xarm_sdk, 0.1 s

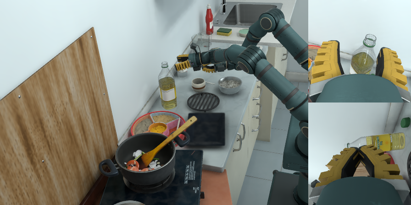R 670 -292 183, 93 37 2, 3 -2 -100, 0. L 746 -111 288, 96 19 -19, 20 -98 0, 62. Camera 86 1519 1212, 38 -75 -55, -92 -38 -12
right.set_servo_cartesian([670.0, -292.2, 183.2, -89.1, -1.8, -68.2])
right.set_gripper_position(0)
left.set_servo_cartesian([746.0, -111.4, 288.0, 178.6, -79.1, 12.9])
left.set_gripper_position(606)

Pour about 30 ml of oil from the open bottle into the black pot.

right.set_servo_cartesian([667.9, -293.2, 182.2, -90.1, -0.1, -68.2])
right.set_gripper_position(8)
left.set_servo_cartesian([763.0, -128.6, 275.0, 179.6, -79.1, 11.3])
left.set_gripper_position(593)
